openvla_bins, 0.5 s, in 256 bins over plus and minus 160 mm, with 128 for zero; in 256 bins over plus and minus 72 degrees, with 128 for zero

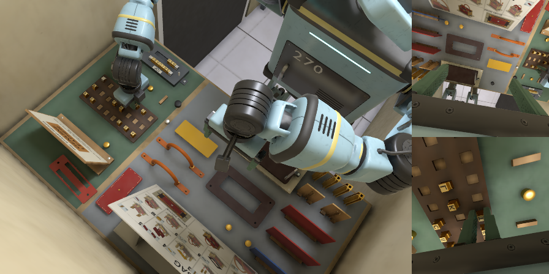R -244 -116 1188, -8 37 92, 63 -69 34, 13. L 53 26 766, -9 36 93, -78 -60 16, 110. Base. Camera 1115, 9 -36 -93

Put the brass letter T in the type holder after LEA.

130 123 118 128 128 128 0 128 128 128 128 128 128 255 128 128 128
